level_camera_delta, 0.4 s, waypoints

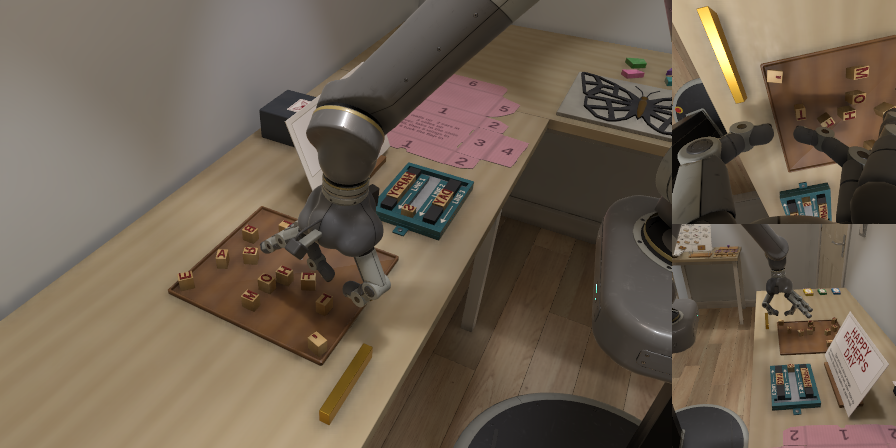R 6 608 611, -4 100 5, -72 -6 69, 23, tips 0 -25 157, 30 125 157, 0 22 160, -30 124 157. Camera 697, 0 63 78, 100 0 0

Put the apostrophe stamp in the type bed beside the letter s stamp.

R480503461499504501501t500501500i500500501m500500501r500500500
